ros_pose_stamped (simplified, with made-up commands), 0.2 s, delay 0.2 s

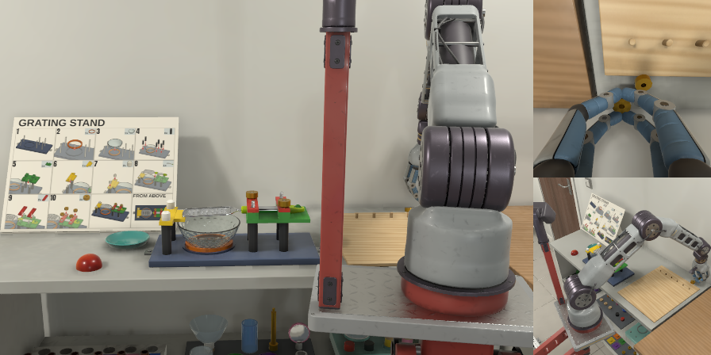R 973 -32 888, 16 5 -99, -25 97 1, 0, tips 19 -6 145, 18 6 145, -18 6 145, -18 -7 145. Base. Camera -589 170 1281, 96 14 -22, 15 -99 0
pose: {position: {x: 0.9730, y: -0.0316, z: 0.8881}, orientation: {x: -0.123, y: 0.989, z: 0.013, w: 0.085}}
gripper: {position: 0.0000}
thumb: {thumb_x: 0.0188, thumb_y: -0.0058, thumb_z: 0.1455}
index: {index_x: 0.0184, index_y: 0.0061, index_z: 0.1455}
middle: {middle_x: -0.0184, middle_y: 0.0058, middle_z: 0.1449}
ring: {ring_x: -0.0184, ring_y: -0.0067, ring_z: 0.1448}
base: {forward: 0.0000, left: 0.0000, turn_left: 0.000}

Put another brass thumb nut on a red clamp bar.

pose: {position: {x: 0.9075, y: 0.0366, z: 0.9168}, orientation: {x: -0.251, y: 0.965, z: 0.023, w: 0.075}}
thumb: {thumb_x: 0.0184, thumb_y: 0.0003, thumb_z: 0.1426}
index: {index_x: 0.0184, index_y: -0.0046, index_z: 0.1406}
middle: {middle_x: -0.0184, middle_y: -0.0042, middle_z: 0.1409}
ring: {ring_x: -0.0184, ring_y: 0.0033, ring_z: 0.1408}
